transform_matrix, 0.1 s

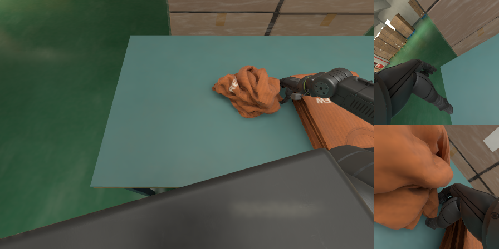R 413 -484 12, 0 0 -100, 100 -1 0, 48, tips 13 10 105, 18 70 105, 3 72 105, -10 72 102, -23 73 92. L 587 -19 365, 0 0 -100, -100 0 0, 81, tips 13 10 103, 18 -89 104, 3 -90 105, -11 -90 102, -24 -88 86. Base. Head -15 62. Camera 115 -19 539, 45 -12 -88, -26 -97 0
right matrix: 0.008 1.000 0.002 0.413 1.000 -0.008 0.003 -0.484 0.003 0.002 -1.000 0.012; gripper: 0.048; thumb: 0.013 0.010 0.105; index: 0.018 0.070 0.105; middle: 0.003 0.072 0.105; ring: -0.010 0.072 0.102; little: -0.023 0.073 0.092
left matrix: 0.001 -1.000 -0.002 0.587 -1.000 -0.001 0.002 -0.019 -0.002 0.002 -1.000 0.365; gripper: 0.081; thumb: 0.013 0.010 0.103; index: 0.018 -0.089 0.104; middle: 0.003 -0.090 0.105; ring: -0.011 -0.090 0.102; little: -0.024 -0.088 0.086
base: 0.000 0.000 0.000
head: -0.263 1.083

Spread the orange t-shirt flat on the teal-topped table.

right matrix: 0.008 1.000 0.001 0.413 1.000 -0.008 0.003 -0.484 0.003 0.001 -1.000 0.011; gripper: 0.024; thumb: 0.014 0.026 0.102; index: 0.018 0.062 0.104; middle: 0.003 0.065 0.104; ring: -0.010 0.068 0.102; little: -0.023 0.071 0.092
left matrix: 0.001 -1.000 -0.001 0.587 -1.000 -0.001 0.001 -0.019 -0.001 0.001 -1.000 0.365
